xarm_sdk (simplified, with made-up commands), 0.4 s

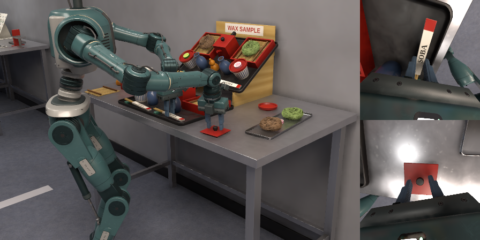R 544 -273 33, 11 18 -98, 83 -56 -1, 42. L 380 -63 28, -3 4 -100, -82 -57 0, 19. Base. Camera 272 -1805 606, 8 94 -33, 99 -10 -3
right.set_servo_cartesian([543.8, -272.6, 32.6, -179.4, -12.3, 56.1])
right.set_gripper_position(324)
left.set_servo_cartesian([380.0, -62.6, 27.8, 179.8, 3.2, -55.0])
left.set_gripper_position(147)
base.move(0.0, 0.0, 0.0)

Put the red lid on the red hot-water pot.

right.set_servo_cartesian([543.8, -272.6, 25.6, -179.5, -12.3, 56.2])
right.set_gripper_position(107)
left.set_servo_cartesian([380.0, -62.6, 22.8, 179.9, 3.2, -55.0])
left.set_gripper_position(262)
